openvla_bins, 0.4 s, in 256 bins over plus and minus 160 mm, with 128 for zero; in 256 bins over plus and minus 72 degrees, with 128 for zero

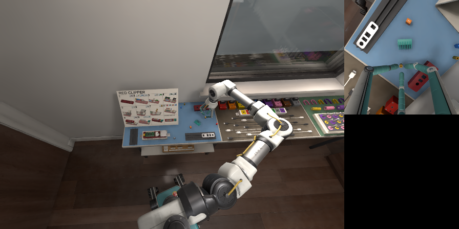R 266 1 1086, -1 49 87, -24 -85 48, 20, tips 0 -17 199, 14 8 200, -14 8 200. Base. Head -22 60. Camera 1007, -1 -49 -87

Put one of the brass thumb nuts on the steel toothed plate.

129 131 136 127 129 130 29 128 128 128 128 128 128 128 128 128 128 128 128 128 128
